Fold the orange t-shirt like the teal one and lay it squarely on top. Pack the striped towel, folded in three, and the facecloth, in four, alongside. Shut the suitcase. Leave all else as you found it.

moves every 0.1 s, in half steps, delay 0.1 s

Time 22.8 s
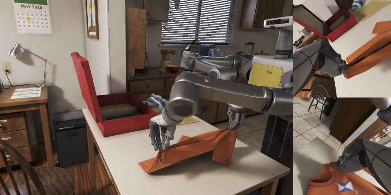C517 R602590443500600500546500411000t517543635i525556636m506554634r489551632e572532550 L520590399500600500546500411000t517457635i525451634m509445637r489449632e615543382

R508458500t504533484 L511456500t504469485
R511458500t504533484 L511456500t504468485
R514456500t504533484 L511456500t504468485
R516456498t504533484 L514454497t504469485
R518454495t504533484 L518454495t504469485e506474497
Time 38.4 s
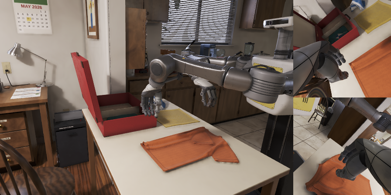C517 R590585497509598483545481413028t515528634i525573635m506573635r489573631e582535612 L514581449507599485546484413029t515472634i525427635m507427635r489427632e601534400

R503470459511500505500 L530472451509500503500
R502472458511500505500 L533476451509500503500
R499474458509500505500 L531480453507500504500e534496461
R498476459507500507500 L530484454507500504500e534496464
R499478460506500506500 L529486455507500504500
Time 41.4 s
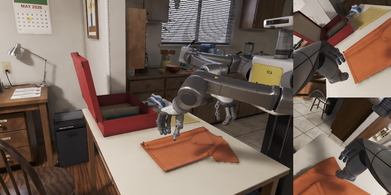C517 R595592454500600502546502411034t514525634i525576636m506576635r489576632e571526562 L530593420499600502546503411034t514474634i525424635m507424635r489424632e624542375

R520558436500500503500 L505560491503500503500
R520558441 L505560491
R517554450 L505554491503500503500
R516552457499500501500 L506552494503500503500
R512548467 L504546496503500503500
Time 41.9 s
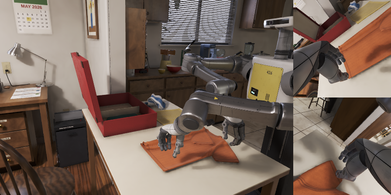C517 R600607438499600502546502411034t514525634i525576636m506576635r489576632e573536544 L531609417497600506546506412034t514474634i525424635m507424635r489424632e626551373

R509544476500500503500 L504542498
R507540487 L503536500501500501500
R506534494 L501530501501500501500
R504530498 L501528501e493512507
R504528498e504516490 L503526503
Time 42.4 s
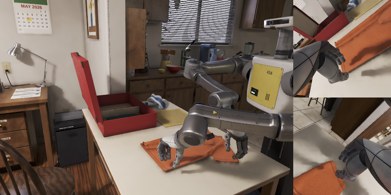C517 R601618433498600503546503412034t514525634i525576636m506576635r489576632e575544537 L531619416496600508546509412034t514474634i525424635m507424635r489424632e627557374

R503524500 L503520503
R503520500500500500500 L503518503
R503518500 L500512503
R503514500 L500510503
R501510501 L501508501
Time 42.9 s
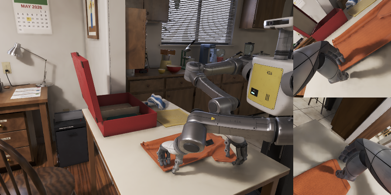C517 R602625432499600503546503412034t514525634i525576636m506576635r489576632e576548535 L531625416496600507546509412034t514474634i525424635m507424635r489424632e626560375

R503508503 L504506501
R503506503 L503502503
L503502503
R501500501
hold
hold
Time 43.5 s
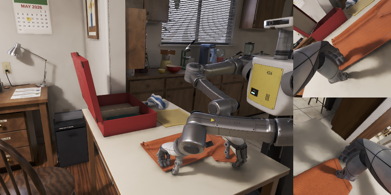C517 R602627432498600503546503412034t514525634i525575635m506576635r489576632e576550535 L531626416496600507546508412034t514474634i525424635m507424635r489424632e626561375

R500500506t500502500i500498500m500499500r500498500 L502502504t500498500m500501500r500502500
R499500507t501505500i500495500m500495500r500495500 L499502507499500499500t501495500i500504500m500505500r500506500
R497500509t501505500r500495500 L499502510
R497500509t501504500i500495500m500495500r500494500 L499502510499500499500t501494500i500504500m500505500r500506500
R499500507499500499500t501504500i500495500m500495500r500494500 L499502510t501495500i500504500m500505500r500506500
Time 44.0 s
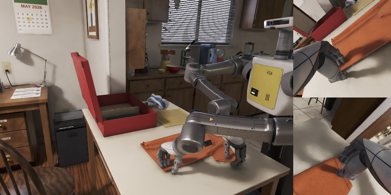C517 R601627433498600503546503412025t515530634i525571635m506572635r489571632e576550536 L530626417497600506546507412028t515472634i525428635m507429635r489429632e625560375

R499500507i500495500m500495500r500494500 L499500510499500499500t501495500i500504500m500505500r500506500
R497500509t501503500i500494500m500495500r500494500 L499500510t501495500i500504500m500505500r500506500
R497500509t501503500i500494500m500495500r500494500 L499500510497500500500t501495500i500504500m500505500r500506500
R500500508t500503501i500494500m500495500r500494500 L499500507t501494500i500504500m500505500r500506500
R500500508t500503501i500494500m500495500r500494500 L497500509499500499500t501494500i500504500m500505500r500506500
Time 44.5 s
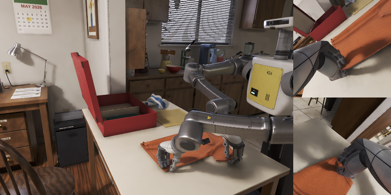C517 R600627434499600502547502412012t516535634i525563636m506564635r489561632e575550537 L530626419497600504546505411015t516466635i525434635m507436635r489439632e624560376

R497500509497500500500t501504500i500494499m500495500r500494500 L497500509499500499500t501494500i500504500m500505500r500506500
R499500507t501505500i500494500m500495500r500494500 L499500507t501494500i500504500m500505500r500506500
R500500506t501504500i500494500m500495500r500495499 L500500506t501494500i500504501m500505500r500505499
Rt501504500i500494499m500495500 Lt501493500i500504501m500505500
Rt501505500m500495500r500498500 Lt501492499i500506500m500506500
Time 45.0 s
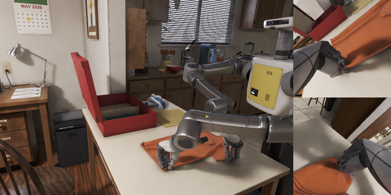C517 R600626435499600501547502412000t517541635i525556636m506556636r489553631e575550539 L529626420498600503546504411002t517459635i525440636m507443636r489448631e623560377

Rt501506500i499497499m500495500 Lt502491499i500507499
Rt501506498i499495498m500498499 Lt501495498i500508498m500502498
Rt502515495i497490496m500495497 Lt502485495i499507497m499505497
Rt503523491i496487494m500493495 L503502500499500499500t503477492i497510496m499508496
Rt503525491i496487495 Lt504471490i497512495m499510496
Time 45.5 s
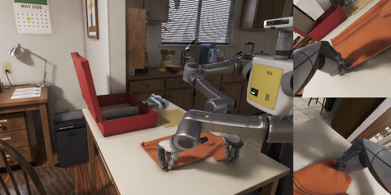C517 R600626435499600501547502412000t517541635i525553635m506553636r489551632e575550539 L529626420498600503546504411000t517458636i525445636m507444636r489448631e623560377

Rt503525491m499493497 Lt503473490
Rt503524491 Lt503474490
Rt503523491 Lt503475490
Rt503523491 Lt503475490
R502494504t503523491 L503498503t503475490
R500482508497500497500t503523491 L502494504496500499500t503475490
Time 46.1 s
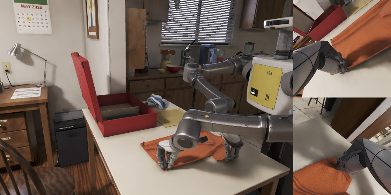C517 R600626435499600501547502412000t517542635i525554636m506552635r489551632e575550539 L529626420498600503546503411000t517456636i527444636m507445636r489448631e623560378

R496472513494500497500t503523491 L499488507494500497500t503475490
R493464519494500497500t503523491 L497484509494500497500t503475490
R493462521494500497500t503523491 L499482510494500497500t503475490
R491462521493500496500t503523491e492484528 L499482510494500497500t503475490
R489462526493500496500t503523491e492484531 L496482513491500497500t503475490
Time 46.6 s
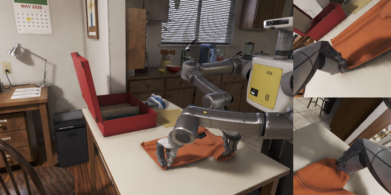C517 R598620439501600497547497412000t517542635i525554636m506552635r489551632e573547545 L528624421501600499546499411000t517456636i527444636m507446636r489448631e621558378

R488462530494500497500t503523491 L495482514491500497500t503475490
R487464534493500496500t503523491 L496484516493500496500t503475490
R484464534493500496500t503523491 L495482514493500496500t503475490
R483468536493500496500t503523491 L495484514493500496500t503475490
R483470539494500497500t503523491 L495484517493500496500t503475490
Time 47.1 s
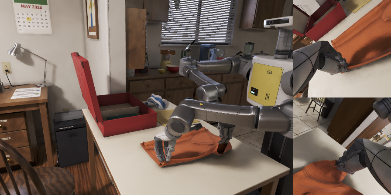C517 R594610446504599491546490412000t517542635i525554636m506552635r489551632e571544557 L527620424504600492546491412000t517456636i527444636m507446637r489448631e617554381

R483476541496500496500t503523491 L493486519491500497500t503475490
R484478540494500494500t503523491 L493488519491500497500t503475490
R483482539493500496500t503523491 L495490517494500497500t503475490
R483486536494500497500t503523491 L496492516494500497500t503475490
R484492534497500497500t503523491 L495494514494500497500t503475490
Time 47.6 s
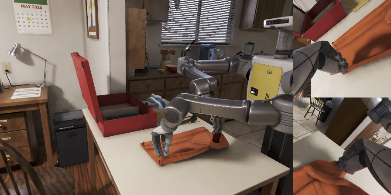C517 R589604456508598484546483413000t517542635i525554636m506552635r489551632e570544571 L525617428507599486546484412000t517456636i527444636m507445637r489448631e613552385

R485492533496500499500t503523491 L495494514494500497500t503475490
R491494524496500499500t503523491 L497496511t503475490
Rt503523491 Lt503475490
R503498503t503523491 Lt503475490
Rt503523491 Lt503475490
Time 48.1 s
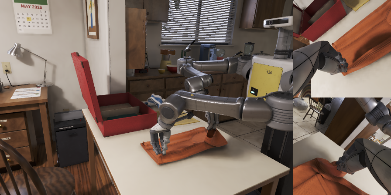C517 R586602462509598481545479413000t517542635i525554636m506552635r489551632e571546579 L524616430509598482545480413000t517456636i527444636m507445637r489448631e610551388

Rt503523491 Lt503475490
Rt503523491 Lt503475490
Rt503523491 Lt503475490
Rt503523491 Lt503475490
Rt503523491 Lt503475490
Rt503523491 Lt503475490
R500498506t503523491 L502498504t503475490
R495500514499500499500t503523491e502506513 L499498507497500500500t503475490
R491500524497500497500t503523491e503510523 L497498511496500499500t503475490
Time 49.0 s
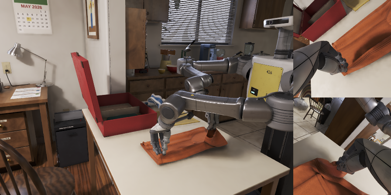C517 R586602462509598481545479413000t517542635i525554636m506552635r489551632e571546579 L524617430509598483545480413000t517456636i527444636m507445637r489448631e610551388

R487502531496500499500t503523491e505516530 L496498516494500497500t503475490
R485504533496500499500t503523491e506520531 L496500516494500497500t503475490
R484506534494500497500t503523491e508520535 L493500516494500497500t503475490
R484508534496500496500t503523491 L493502516494500497500t503475490
R485512536496500496500t503523491 L495504517493500496500t503475490
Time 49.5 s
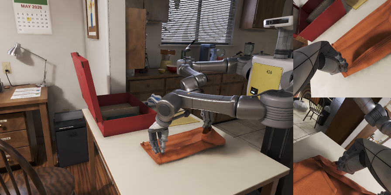C517 R582603469511597478545475414000t517542635i525554636m506552635r489551632e573549587 L522617433511597478545476414000t517456636i527444636m507445637r489448631e607550392

R484512534494500497500t503523491 L495502517493500496500t503475490
R485514536494500497500t503523491 L495502517493500499500t503475490
R485516536494500497500t503523491 L496504516493500499500t503475490
R487518531494500497500t503523491 L496506516493500496500t503475490
R485520530494500497500t503523491 L496506513493500496500t503475490
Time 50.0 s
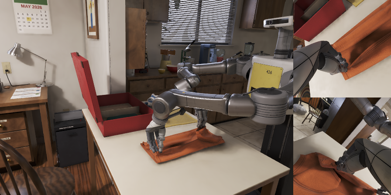C517 R578607478514595473544469416000t517542635i525554636m506552635r489551632e576556596 L520618437514595472544469416000t517456636i527444636m507446637r489448631e603550397

R487522529493500496500t503523491 L495506514494500497500t503475490
R488526527493500496500t503523491 L495506511494500497500t503475490
R491528524494500497500t503523491 L497506511493500496500t503475490
R491528521496500496500t503523491 L499506510493500499500t503475490
R492528520494500497500t503523491e510528510 L499506510493500499500t503475490
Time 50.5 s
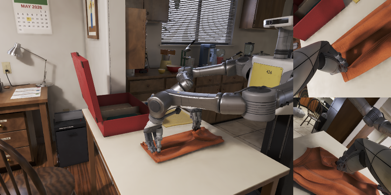C517 R574614485517593467543463418000t517542635i524554636m506551635r489551632e580564603 L519621440518593467543462418000t517456636i527444636m507446637r489448631e599551403

R493528516494500497500t503523491 L497508509494500497500t503475490e488500527
R495526514496500499500t503523491 L499506507t503475490
R496518510496500499500t503523491 L500502506497500500500t503475490
R500510506499500499500t503523491 L503502503t503475490
Rt503523491 Lt503475490
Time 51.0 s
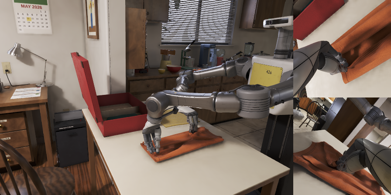C517 R572621489519591462542458420000t517542635i524554636m506551635r489551632e583571605 L518623441519591463542458420000t517456636i527444636m507446637r489448631e597551407

Rt503523491 L503498500500500500500t503475490
Rt503523491 Lt503475490
Rt503523491 L501498501t503475490
R501498501t503523491 Lt503475490
R500498500t503523491 Lt503475490
Rt503523491 Lt503475490
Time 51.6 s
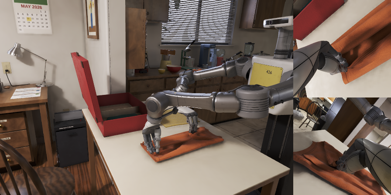C517 R572621489520591463542458420000t517542635i524554636m506552635r489551632e583571605 L518623442519591462542458420000t517456636i527444636m507446637r489448631e597551408

Rt503523491 Lt503475490
Rt503523491 Lt503475490
Rt503523491 Lt503475490
Rt503523491 Lt503475491
Rt502517493i498491496m500499498r500504500 Lt502482493i496508497m499504497r500497501
Rt500502497i500505500m501510500r500511500 Lt500498497i499496499m500493499r500492500
Rt498490499i500510499m501513500r500515500 Lt498513498i499487500m500486499r500480502
Rt498486500i500517500m501518501r500516500 Lt498516499i499485500r500486500
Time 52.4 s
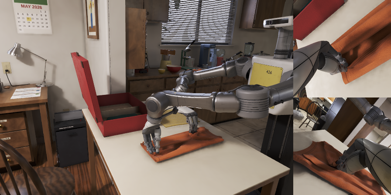C517 R571621489520591463542458420000t517543634i525555636m506554635r489556631e583571605 L518623442519591462542458420000t517455635i526443636m506444636r489445631e597551408

Rt498486501i500515500r500511500 Lt497516500i499487500m500489500r500492499
Rt499494500i500508500m500507500 Lt499507500i499495499r500496499
Ri500502500 Lt500501500
hold
Lr500499500
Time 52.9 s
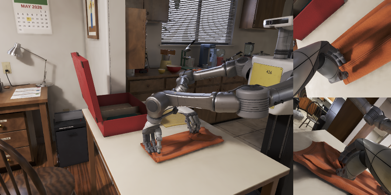C517 R571621489520591463542458420026t515530634i525572635m507572635r489572631e583571605 L518623442519591462542458420027t515471634i525428635m507428635r489429631e597551408

hold
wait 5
R497478509 L499480507
R493456516 L495464514
R492450520500502500500 L493456519
R493458519503504500500 L496458516
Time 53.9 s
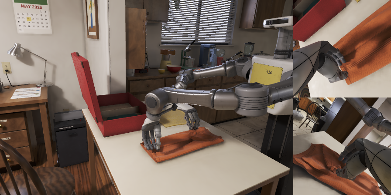C517 R570615491519591462542458420026t515529634i525572635m507572635r489572631e583569607 L517618443519591462542458420026t515470634i525428635m507428635r489428631e596549409

R493462516508508500500 L500460511504496504500
R495466514511514500500e495452514 L504464507507490507500
R496470513513516501500 L510466504509488508500
R497472511513516501500 L514468508510488510500
R496476510513516501500 L517470508510488510500
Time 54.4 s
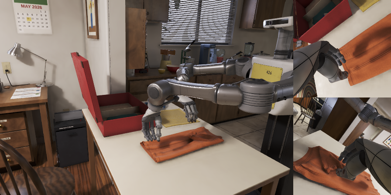C517 R568607496516594469533465412026t515529634i525572635m507572635r489572631e583558612 L517609446517593468549464421026t515470634i525428635m507428635r489428631e597545405

R497482509511516500500e499478501 L519476507509488508500e518488470
R499488507511514500500e497468500 L520482508509490508500
R500492506511512500500e496462499 L519486509507492507500
R500496503507508501500 L514492505504494504500
hold
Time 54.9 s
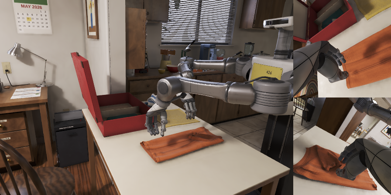C517 R567604498512597477521475406026t515529634i525572635m507572635r489572631e582547614 L521604449512596476559474424026t515470634i525428635m507428635r489428631e603542396

L501498501
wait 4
R503498500 L503498500
hold
hold
R503496500 L503496500
R503488500e498494496 L503486500e496492504
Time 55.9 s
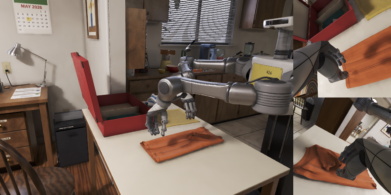C517 R567604498512597477521475405026t515529634i525572635m507572635r489572631e582546614 L521604449512596477559474424026t515470634i525428635m507428635r489428631e604542395

R503474500e498480496 L501474501e496480504
R503462500e500466497 L501462501e496468504
R504452501e498460496 L503452500e497458503
R503444500e499454499 L503442500e496452504
R503450500e499458499 L503448500e496458504
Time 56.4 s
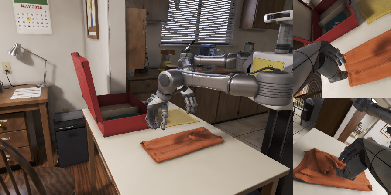C517 R567594498512597477521475405026t515529634i525572635m507572635r489572631e582539614 L521595449512597477559474424026t515470634i525428635m507428635r489428631e604535395

R501456501e498462496 L501456501e496464504
R501454501e498462496 L501456501e496462504
R503454500e498460496 L503454500e496458504
R503456500e498460496 L503454500e496458504
R503454500e498460496 L503452500e496458504
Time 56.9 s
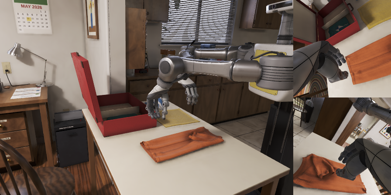C517 R567582498512597477521475405026t515529634i525572635m507572635r489572631e582527614 L521583449512596477559474424026t515470634i525428635m507428635r489428631e604523395

R503452500e498458496 L503452500e496458504
R503452500e498458496 L503452500e496456504
R503452500e498458496 L503452500e496456504
R503452500e498458496 L501450501e496456504
R503452500e498458496 L503454503e494458506
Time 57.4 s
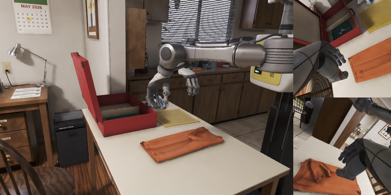C517 R567570498512597477521475405026t515529634i525572635m507572635r489572631e582514614 L521570449512596477559474424026t515470634i525428635m507428635r489428631e604510395

R503460500e498462496 L504460501e494462506
R503472500e498472496 L503472500e496470504
R503486500e499486499 L503484500
hold
hold
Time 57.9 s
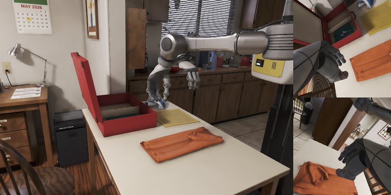C517 R567563498512597477521475405026t515529634i525572635m507572635r489572631e582505614 L521563449512596477559474424026t515470634i525428635m507428635r489428631e604501395

hold
hold
B500499501
B501494510
L501498501 B503486526
B506477544
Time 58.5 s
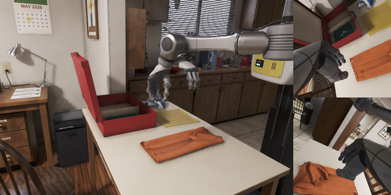C517 R567562497512597477522475406026t515529634i525572635m507572635r489572631e581505614 L522563448512596477560474424026t515470634i525428635m507428635r489428631e605501395

B507470556
R499498504 B508466564
B509465567
B509466564
B508470556
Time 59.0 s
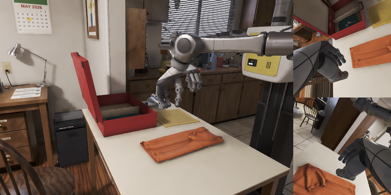C517 R566562486516597480540475412026t515529634i525572635m507572635r489572631e556505602 L532563428517596480574474438026t515470634i525428635m507428635r489428631e624501393

B506477544
B503486528
hold
hold
hold
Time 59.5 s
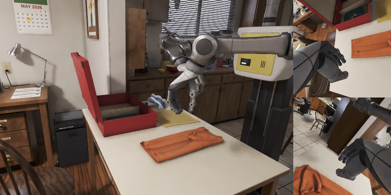C517 R566562478519597482552475418026t515529634i525572635m507572635r489572631e541505592 L540563417520596482582474449026t515470634i525428635m507428635r489428631e637501394

hold
hold
hold
hold
R504498501
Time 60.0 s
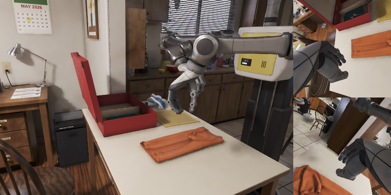C517 R567562478519597482552475418026t515529634i525572635m507572635r489572631e541505592 L541563416520596482582474449026t515470634i525428635m507428635r489428631e637501394

hold
hold
R507506507501506501500t500499500i500501500m500501500r500501500 L515506514501498501500t500501500i500499500m500499500r500498500
R510514512503512500500t499496500i500504500m500504500r500505500 L526514525500494503500t499505500i500495500m500495500r500495500
R515518517504516501500t499492500i500508500m500508500r500508500 L536518529502492504500t499508500i500493500m500493500r500492500
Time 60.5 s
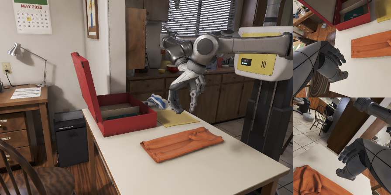C517 R567563479518597483551476417026t515529634i525572635m507572635r489572631e542505593 L542563417519597483582475449027t515471634i525428635m507428635r489428631e638501394

R516520518504518501500t498491500i500509500m500509500r500510500 L539518532502492504500m500494500
R519522518504520501500 L541522536503490503500
R517524519504522501500r500503500 L542524540503490503500
R518526522504522501500 L545526540502490504500
R520526522504522501500 L548526543503490506500
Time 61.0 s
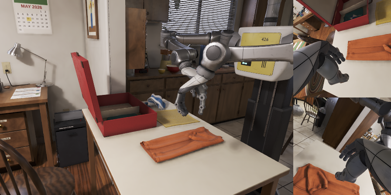C517 R571569483515598484536480409046t514520634i525582635m507582635r489583632e542503598 L551569426517597486587478456042t514478634i525421635m507420636r489420631e646505389

R523528522504524501500 L551528545503488506500
R522530523506526503500 L552530547504488504500e525526491
R522532523506526503500 L551530548504488504500e524528492
R522532523506526503500 L554532548503488506500e525536494
R523532525504526501500 L555532549503488506500
